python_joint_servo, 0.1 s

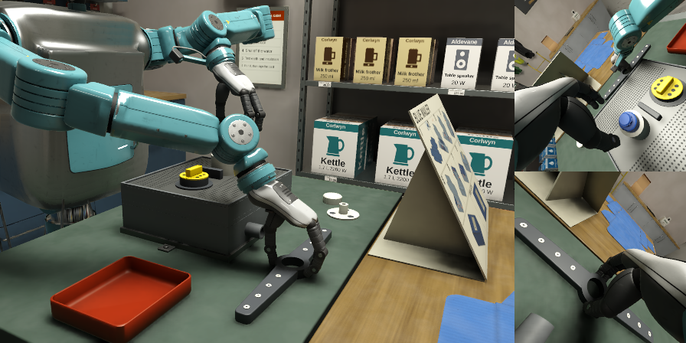R joints 87 17 -95 60 -127 52 -122, 683 -119 18, 0 0 -100, 100 1 0, 50, tips 16 15 124, 24 81 125, 6 79 125. L joints 115 30 -99 121 64 -77 85, 471 53 194, 0 0 -100, -98 21 0, 65, tips 15 -7 124, 24 -87 126, 7 -87 125. Torso joints 271. Base. Camera 932 -725 348, -45 85 -26, 88 47 3
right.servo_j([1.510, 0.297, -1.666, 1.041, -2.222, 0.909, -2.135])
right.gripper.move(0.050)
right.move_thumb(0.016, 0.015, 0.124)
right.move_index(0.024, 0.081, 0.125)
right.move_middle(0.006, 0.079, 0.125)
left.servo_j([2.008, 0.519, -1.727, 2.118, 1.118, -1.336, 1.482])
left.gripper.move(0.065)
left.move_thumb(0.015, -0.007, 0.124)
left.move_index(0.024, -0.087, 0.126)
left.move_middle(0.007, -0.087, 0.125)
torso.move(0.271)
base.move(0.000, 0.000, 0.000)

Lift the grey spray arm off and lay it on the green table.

right.servo_j([1.509, 0.295, -1.666, 1.038, -2.223, 0.908, -2.134])
right.gripper.move(0.035)
right.move_thumb(0.016, 0.034, 0.122)
right.move_index(0.023, 0.071, 0.125)
right.move_middle(0.006, 0.069, 0.123)
left.servo_j([1.976, 0.458, -1.730, 2.144, 1.076, -1.347, 1.535])
